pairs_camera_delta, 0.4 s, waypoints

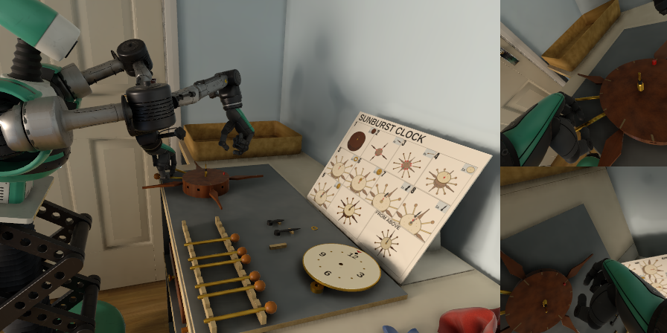R -61 -39 1076, -33 93 -15, 75 36 55, 8, tips 17 31 107, 18 64 108, 7 43 74, -10 40 66, -22 39 60. L -257 38 1113, 4 94 33, -15 33 -93, 6, tips 17 -31 106, 18 -60 108, 7 -44 66, -10 -42 58, -22 -41 52. Base. Camera 457, 3 -94 -34

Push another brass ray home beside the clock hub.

R: grip=-1 index index_x=+0 index_y=+1 index_z=+0 middle middle_x=+0 middle_y=+0 middle_z=+0 ring ring_x=+0 ring_y=-1 ring_z=+0 little little_x=+0 little_y=+0 little_z=+0 | L: position x=+0 y=-4 z=-1 grip=+1 thumb thumb_x=+0 thumb_y=+0 thumb_z=+0 index index_x=+0 index_y=-3 index_z=-1 middle middle_x=+0 middle_y=+1 middle_z=+9 ring ring_x=+0 ring_y=+0 ring_z=+7 little little_x=+0 little_y=+0 little_z=+5 | base forward=+0 left=+0 turn_left=+0.0
